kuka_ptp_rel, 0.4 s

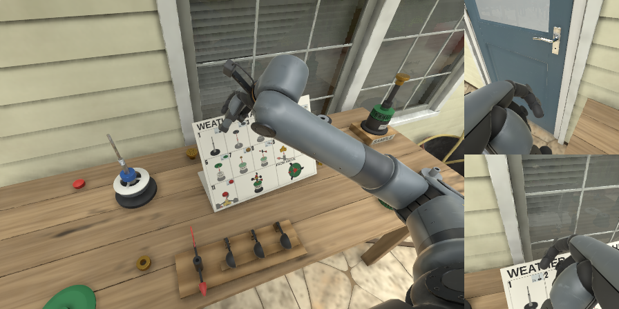R joints 32 53 -23 130 42 -83 96, 578 -136 1073, 18 55 -81, 90 -43 -9, 36, tips 17 11 113, 27 82 114, 6 43 75, -13 40 66. L joints -40 66 58 105 82 -68 50, 395 657 1085, 40 -41 -82, -61 -79 10, 24, tips 17 -18 107, 26 -74 109, 6 -43 75, -13 -40 67. Torso joints 643. Base. Head -17 44. Camera 129 -23 1402, 69 -21 -70, -29 -96 0

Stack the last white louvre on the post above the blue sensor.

R: PTP_REL {A1 -10.37, A2 5.61, A3 12.88, A4 -2.52, A5 5.24, A6 3.95, A7 -6.84}
R: GRIP(35.9)
L: PTP_REL {A1 0.03, A2 0.03, A3 -0.05, A4 -0.03, A5 -0.01, A6 0.01, A7 0.01}
L: GRIP(23.8)
